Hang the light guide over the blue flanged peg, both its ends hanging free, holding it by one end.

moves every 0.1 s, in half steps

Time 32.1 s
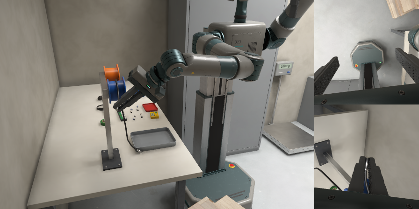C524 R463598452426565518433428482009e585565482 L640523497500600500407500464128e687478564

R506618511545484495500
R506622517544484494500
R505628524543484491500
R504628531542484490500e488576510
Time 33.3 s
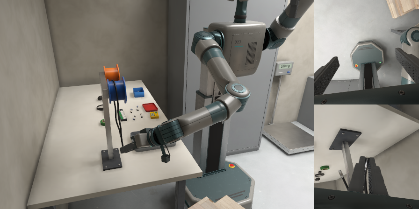C524 R463650464429557541434465433009e579599487 L640523497500600500407500464128e687478564

hold
hold
hold
hold
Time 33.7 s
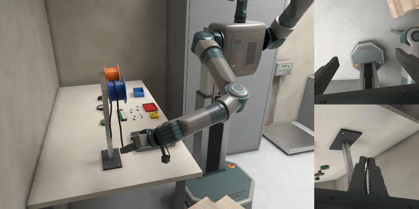C524 R463650464429557541434466433009e579599487 L640523497500600500407500464128e687478564

hold
R501496501
hold
hold
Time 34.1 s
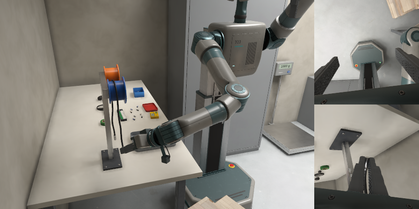C524 R463650464429557541434465433009e579599487 L640523497500600500407500464128e687478564

hold
hold
hold
hold
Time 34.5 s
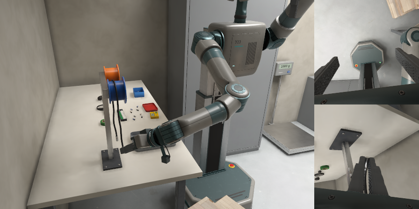C524 R463650464429557541434465433009e579599487 L640523497500600500407500464128e687478564

hold
hold
hold
hold
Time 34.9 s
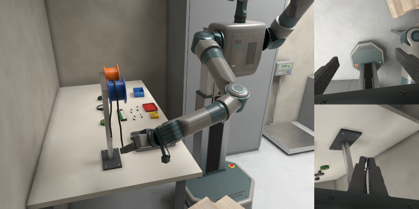C524 R463650464429557541434465433009e579599487 L640523497500600500407500464128e687478564

hold
hold
hold
hold
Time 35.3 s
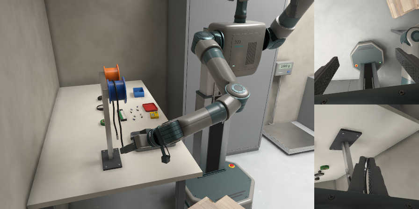C524 R463650464429557541434465433009e579599487 L640523497500600500407500464128e687478564

hold
hold
hold
hold
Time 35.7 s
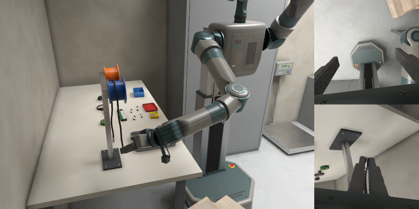C524 R463650464429557541434465433009e579599487 L640523497500600500407500464128e687478564

hold
hold
R503498503499500499531
hold
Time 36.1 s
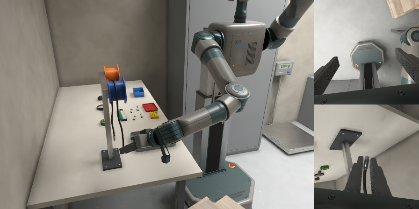C524 R463650464429557541434466433032e579599487 L640523497500600500407500464128e687478564

hold
R500496503
R506492500500500500514
R521480492
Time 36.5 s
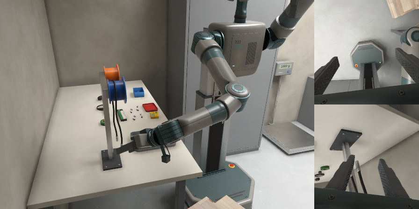C524 R464650464429558541434466433054e579599487 L640523497500600500407500464128e687478564

R539466481500500500507
R559450470
R569440463500500500506
R573438461
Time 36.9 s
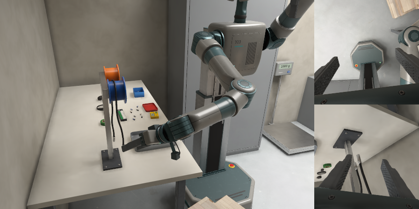C524 R472644459429558540434466433067e584595487 L640523497500600500407500464128e687478564

R566444466500500500503
R557452470
R541464478
R526478489
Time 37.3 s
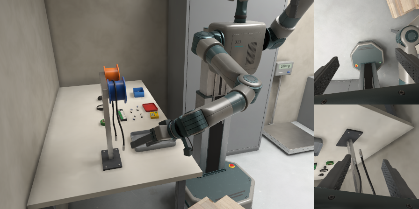C524 R482635453429558540434466433070e589590487 L640523497500600500407500464128e687478564

R511488497
hold
hold
hold
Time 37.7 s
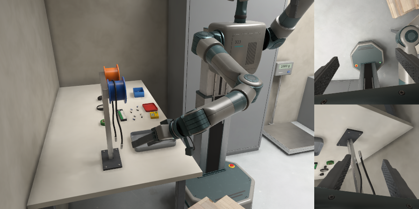C524 R483635453429558540434466433070e590589487 L640523497500600500407500464128e687478564

hold
hold
hold
hold
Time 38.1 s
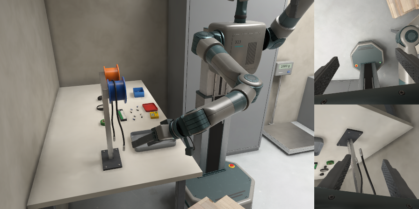C524 R483635453429558540434466433070e590589487 L640523497500600500407500464128e687478564

hold
hold
hold
hold
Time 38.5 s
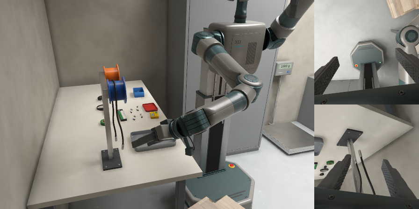C524 R483635453429558540434466433070e590589487 L640523497500600500407500464128e687478564

hold
hold
hold
hold
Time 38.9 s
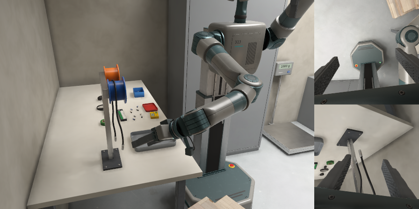C524 R483635453429558540434466433070e590589487 L640523497500600500407500464128e687478564

hold
hold
hold
hold
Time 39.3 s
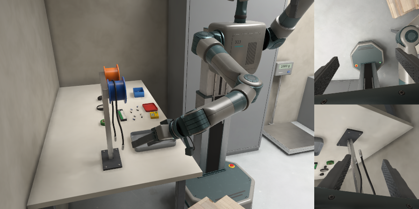C524 R483635453429558540434466433070e590589487 L640523497500600500407500464128e687478564

hold
hold
hold
hold
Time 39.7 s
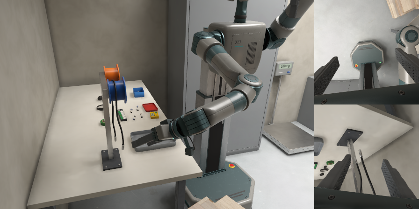C524 R483635453429558540434466433070e590589487 L640523497500600500407500464128e687478564

done
